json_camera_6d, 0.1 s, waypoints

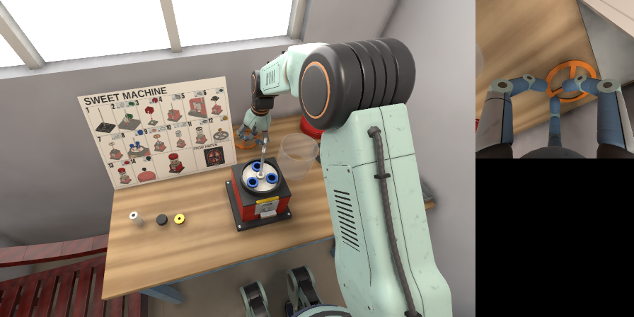R 59 -75 802, -8 54 84, -67 -65 35, 26, tips 0 -21 133, 18 11 133, -18 11 132. Base. Camera 619, 0 -62 -79
{"arm": {"position": [0.059, -0.075, 0.802], "rotation": [-0.736, 0.535, -0.414, -0.672, -0.651, 0.353], "gripper": 0.026, "thumb": [0.000, -0.021, 0.133], "index": [0.018, 0.011, 0.133], "middle": [-0.018, 0.011, 0.132]}, "base": [0.000, 0.000, 0.000]}

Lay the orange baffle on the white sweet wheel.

{"arm": {"position": [0.058, -0.066, 0.814], "rotation": [-0.736, 0.537, -0.411, -0.673, -0.646, 0.360], "gripper": 0.026, "thumb": [0.000, -0.021, 0.133], "index": [0.018, 0.011, 0.133], "middle": [-0.018, 0.011, 0.133]}, "base": [0.001, -0.001, 0.000]}
